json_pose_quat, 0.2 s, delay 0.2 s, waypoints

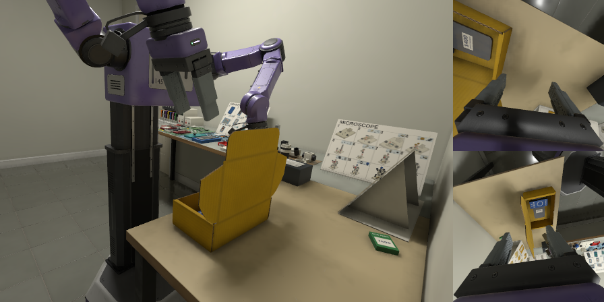R 528 -275 1071, 4 42 -90, -99 11 0, 70. L 484 94 868, 26 3 -97, -12 99 0, 88. Base. Camera 829 -576 1106, -58 78 -25, 78 61 9
{"right": {"position": [0.528, -0.275, 1.071], "rotation": [0.162, -0.651, 0.727, 0.146], "gripper": 0.070}, "left": {"position": [0.484, 0.094, 0.868], "rotation": [0.131, -0.061, 0.989, 0.006], "gripper": 0.088}, "base": [0.000, 0.000, 0.000]}

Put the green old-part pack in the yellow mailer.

{"right": {"position": [0.527, -0.275, 1.070], "rotation": [0.159, -0.652, 0.728, 0.143]}, "left": {"position": [0.529, 0.141, 0.868], "rotation": [0.131, -0.108, 0.985, 0.013]}, "base": [0.000, 0.000, -0.001]}
